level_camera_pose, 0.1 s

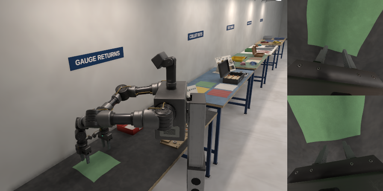R -331 898 1365, 1 100 0, -81 1 59, 46. L -450 897 1207, 1 100 0, 81 -1 -59, 46. Base. Camera 985, -2 34 94, 100 5 0
R417724591501600500419501559046 L387724552501600500581499441046 B500500500

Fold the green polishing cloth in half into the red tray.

R416729589501600500422501562046 L384729550500600500578500437046
